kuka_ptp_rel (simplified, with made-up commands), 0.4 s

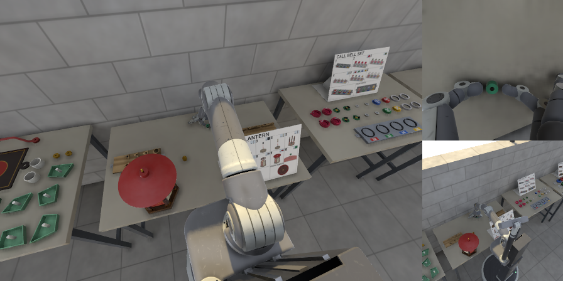R joints 5 74 -6 58 -6 56 -75, 756 -99 763, 1 1 -100, 67 74 1, 36, tips 0 -31 158, 30 125 157, 0 28 160, -30 122 159. Torso joints 821. Base. Camera 9 133 1680, 55 -19 -81, -33 -95 0

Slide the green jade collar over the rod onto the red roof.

GRIP(26.8)
SET_thumb({thumb_x 0.0, thumb_y 4.9, thumb_z 0.1})
SET_middle({middle_x 0.0, middle_y -3.5, middle_z -0.6})
SET_ring({ring_x 0.0, ring_y -1.6, ring_z 1.5})
